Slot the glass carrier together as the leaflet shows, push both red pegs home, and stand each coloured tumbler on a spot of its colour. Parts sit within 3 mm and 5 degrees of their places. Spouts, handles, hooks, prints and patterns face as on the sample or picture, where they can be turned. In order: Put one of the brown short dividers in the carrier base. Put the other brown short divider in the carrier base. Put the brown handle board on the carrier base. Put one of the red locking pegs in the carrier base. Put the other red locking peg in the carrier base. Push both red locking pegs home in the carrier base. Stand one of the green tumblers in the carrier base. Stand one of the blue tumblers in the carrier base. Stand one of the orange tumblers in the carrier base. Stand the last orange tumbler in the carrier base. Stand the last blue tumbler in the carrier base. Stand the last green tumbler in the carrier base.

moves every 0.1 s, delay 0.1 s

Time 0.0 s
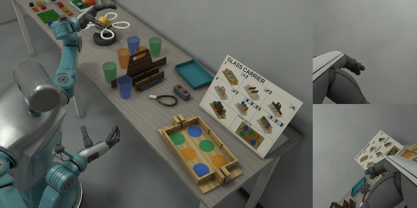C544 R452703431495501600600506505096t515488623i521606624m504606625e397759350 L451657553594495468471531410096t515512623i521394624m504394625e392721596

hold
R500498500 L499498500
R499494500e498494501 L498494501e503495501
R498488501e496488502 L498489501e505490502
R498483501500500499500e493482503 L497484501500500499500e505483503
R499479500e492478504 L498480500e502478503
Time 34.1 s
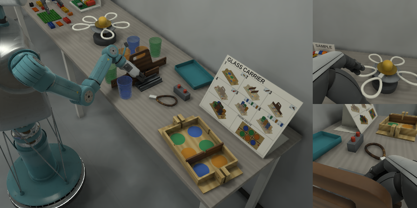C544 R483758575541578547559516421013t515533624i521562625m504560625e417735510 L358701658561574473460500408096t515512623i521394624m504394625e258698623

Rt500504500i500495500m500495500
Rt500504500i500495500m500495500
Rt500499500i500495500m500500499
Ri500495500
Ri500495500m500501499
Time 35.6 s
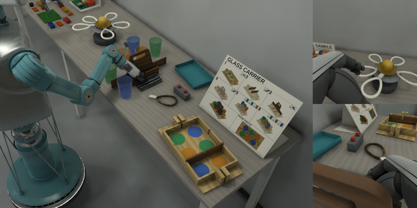C544 R483758575541578546559516421004t515537624i521555625m504556625e417735510 L358701658561574473460500408096t515512623i521394624m504394625e258698623

R501471499
R504461493500501499500e512492501
R508458484
R515464471499502499500
R520472461
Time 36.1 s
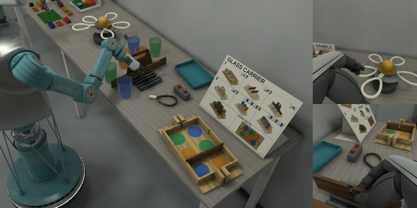C544 R485741570543578546559515420004t515537624i521555625m504556625e423732509 L358701658561574473460500408096t515512623i521394624m504394625e258698623

R524479455498502499500
R525483453498503499500e517500472
R525488452498503499500e516500470
R526492451498502499500e513501468
R526496451498503499500e510501467
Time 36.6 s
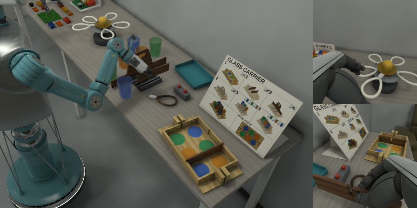C544 R498732546546578542555512418004t515537624i521555625m504556625e430732494 L358701658561574473460500408096t515512623i521394624m504394625e258698623

R526498451498503499500
R526499450498503499500
R526500450498502499500
R526500451498502498500e505497467
R526500451498503498500e504496467
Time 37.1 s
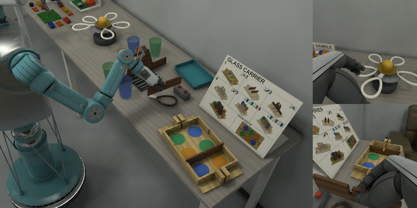C544 R511731519549579537552508415004t515537624i521555625m504556625e433732477 L358701658561574473460500408096t515512623i521394624m504394625e258698623

R526500450498503499500e503495469
R526500450498503499500e502494472
R525502450e502494473
R525502451498502498500e501493474
R526504451498503498500e501493476
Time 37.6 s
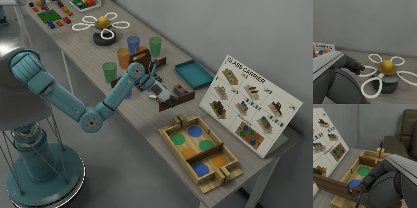C544 R524732493552579533549504413004t515537624i521555625m504556625e434729462 L358701658561574473460500408096t515512623i521394624m504394625e258698623

R526506451498503499500
R525509451498502499500
R523511454498502498500
R516516467
R509519482
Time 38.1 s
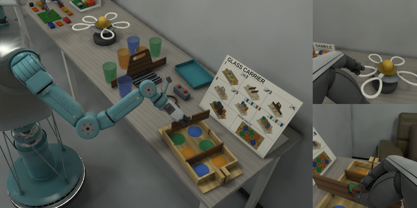C544 R537736468555579528545500411004t515537624i521555625m504556625e435725453 L358701658561574473460500408096t515512623i521394624m504394625e258698623

R504513494500501500500
R501505499
hold
R499500500
hold
R500502500t500511496i500491496
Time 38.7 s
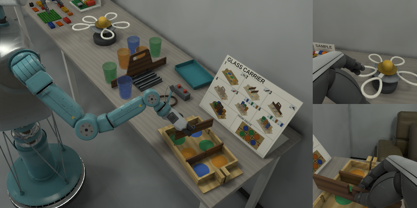C544 R538740465555579527544500410004t515537624i521555625m504556625e434726453 L358701658561574473460500408096t515512623i521394624m504394625e258698623

R500506500501499500500
R500510500502498501500
R500512499
R501512499502499501500
R500511499502499501500
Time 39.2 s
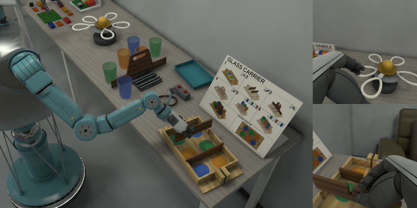C544 R539745465554579530546502411004t515537624i521554625m504556625e433727453 L358701658561574473460500408096t515512623i521394624m504394625e258698623

R500507500501498501500
R500503500
R500501500500500500500
R500500500
hold
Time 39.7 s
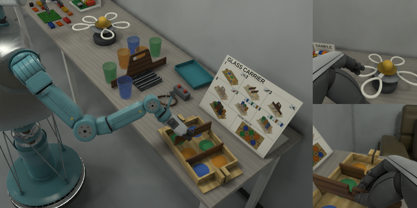C544 R539747465553579532547504412004t515537624i521554625m504556625e432727453 L358701658561574473460500408096t515512623i521394624m504394625e258698623

hold
R500500500501500502500
R501499500501501503500e504495499
R501499499501502503500
R500499499501502503500
R500500500
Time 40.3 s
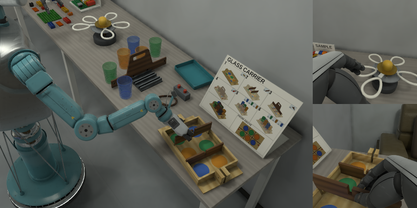C544 R539747464550580532545507411004t515537624i521554625m504556625e434725453 L358701658561574473460500408096t515512623i521394624m504394625e258698623

hold
hold
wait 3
R500501500
R500503500
R500504499i499492497m500495497
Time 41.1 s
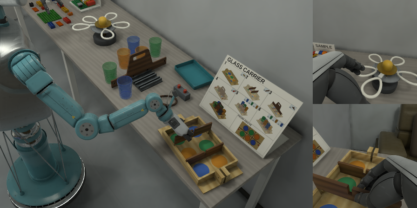C544 R539748464550581532545508411004t515537624i521554625m504556625e434725454 L358701658561574473460500408096t515512623i521394624m504394625e258698623

R500504499
R501503500
R501503500
R500502500
R500502500
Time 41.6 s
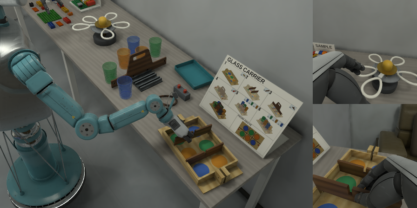C544 R539750464549581532545508411004t515537624i521555625m504556624e434726454 L358701658561574473460500408096t515512623i521394624m504394625e258698623

R500502500
R500502500
hold
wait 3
R500499500
R500498501499500499500
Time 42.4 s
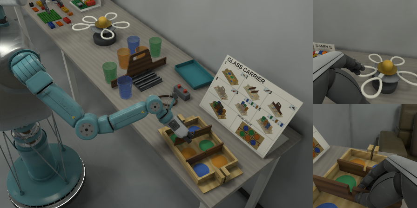C544 R539750464549581532545508411004t515537624i521555625m504556624e434726454 L358701658561574473460500408096t515512623i521394624m504394625e258698623

R500497501498499498500
R499498501
hold
hold
hold
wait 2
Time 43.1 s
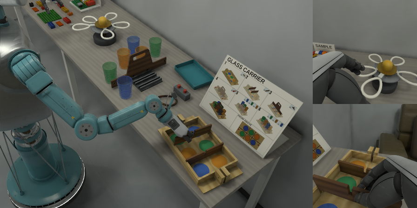C544 R539749465551580531546506411003t515537624i521555625m504556624e434726454 L358701658561574473460500408096t515512623i521394624m504394625e258698623

R501501500
hold
R501502500
R501503500
R500503500
R500503501
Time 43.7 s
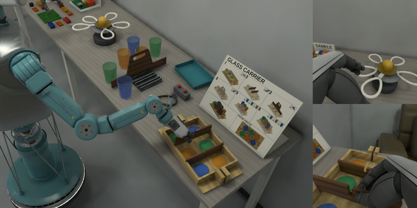C544 R539751464550580531546506411003t515537624i521555625m504556624e434726454 L358701658561574473460500408096t515512623i521394624m504394625e258698623

hold
hold
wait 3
R501504500
R500508500500500499500
R500510500
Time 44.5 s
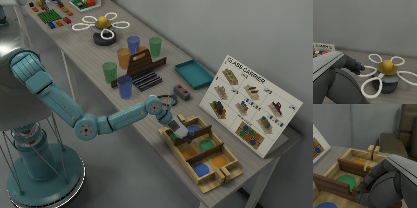C544 R539752464551580531546506411003t515537624i521555625m504556624e433727454 L358701658561574473460500408096t515512623i521394624m504394625e258698623

R500510500501500498500
R499509500
R499509500501500499500
R500508500
R500505500
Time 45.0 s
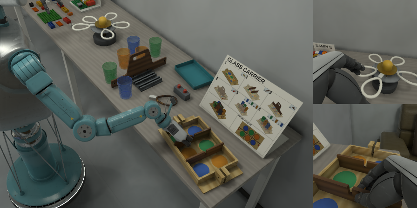C544 R539757464552579532546506411003t515537624i521555625m504556624e431729455 L358701658561574473460500408096t515512623i521394624m504394625e258698623

R500503500
hold
hold
R500500500
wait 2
Rt500505498i500495498m500497499
Rt501500500i500499500m500499500
Rt500499500i500501500m500501500
Rt500499500i500502500m500502500
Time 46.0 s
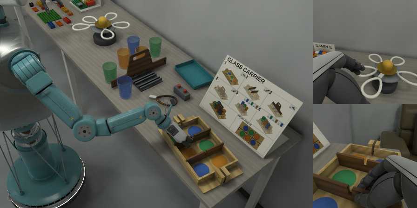C544 R539758464552579532546506411006t515535624i521555625m504556625e431729455 L358701658561574473460500408096t515512623i521394624m504394625e258698623

Rt500498500i500503500m500503500
Rt500498500i500503500m500503500
Rt500492500i500510500m500509500
hold
Rt500494500i500507500
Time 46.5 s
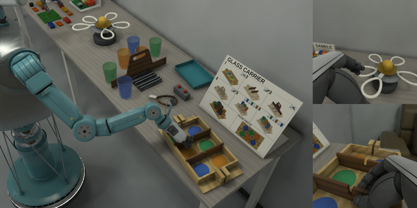C544 R539758464552579532546506411021t515529624i521564625m504565625e431729455 L358701658561574473460500408096t515512623i521394624m504394625e258698623

Ri500503500m501503500
hold
Ri500501500
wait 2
R496486499
R492471500
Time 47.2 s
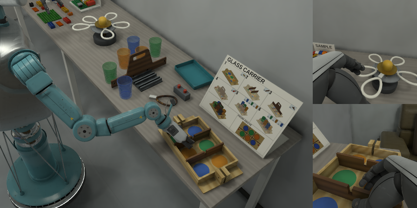C544 R538756464552579532546506411027t515526624i521568625m504568625e431729454 L358701658561574473460500408096t515512623i521394624m504394625e258698623

R489460508500499499500e500495492
R486457519e503495496
R485455527500499499500
R484456531500498499500
R484458533500498499500
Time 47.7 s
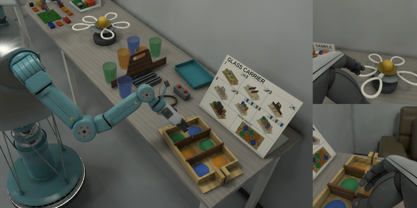C544 R531734474553578533548505412027t515526624i521568625m504568625e433727454 L358701658561574473460500408096t515512623i521394624m504394625e258698623

R483461535500498499500
R481465539500498499500
R479470542500498499500e512494519
R478478545500498499500
R477485547500498499500
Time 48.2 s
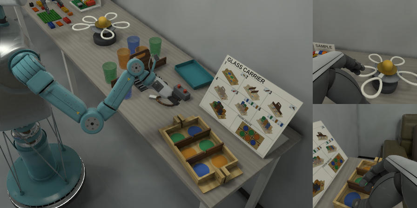C544 R521717495554577535550503414027t515526624i521568625m504568625e439725463 L358701658561574474460500408096t515512623i521394624m504394625e258698623

R476492549501498499500
R475497550501498499500
R475500550500498499500e500502530
R475500550500498499500e500500530
R475500550500498500500
